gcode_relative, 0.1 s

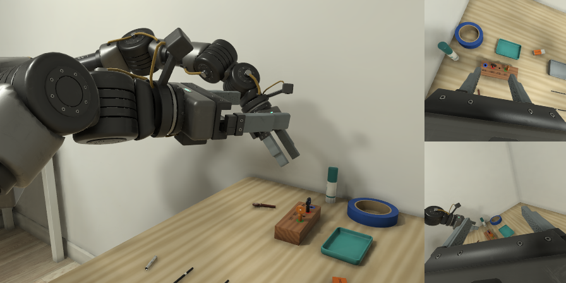R 507 -404 312, 98 19 -7, 18 -98 -13, 110. L 701 -173 155, 39 -48 -79, -78 -63 0, 60. Camera 302 -857 392, 29 92 -25, 95 -30 0

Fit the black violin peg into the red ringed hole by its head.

M2
